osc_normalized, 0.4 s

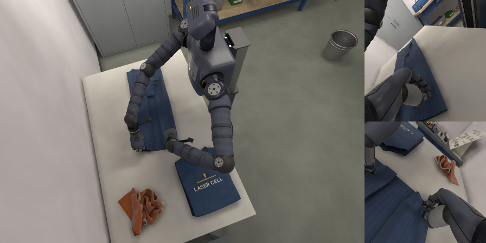R 516 213 818, 0 -6 -100, 6 100 -6, 0, tips 17 49 119, 20 60 125, 4 58 123, -13 56 121, -28 58 109. L 318 230 837, 0 -7 -100, 6 100 -7, 1, tips 15 -38 124, 21 -54 126, 4 -55 125, -13 -53 122, -28 -54 110. Base. Camera 363 736 2113, -9 -42 -90, -96 28 -4

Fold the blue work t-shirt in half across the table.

[-0.001, 0.001, 0.005, 0.000, 0.000, 0.000, 1.00, 0.002, 0.017, -0.002, 0.000, -0.019, -0.001, 0.006, -0.018, -0.001, 0.000, -0.013, 0.000, 0.000, -0.007, 0.000, -0.004, -0.002, -0.012, 0.000, 0.000, 0.000, 1.00, 0.019, -0.149, -0.058, -0.005, 0.084, -0.033, 0.006, 0.039, -0.019, 0.000, 0.006, 0.000, 0.000, 0.000, 0.000, 0.000, 0.000, 0.000]
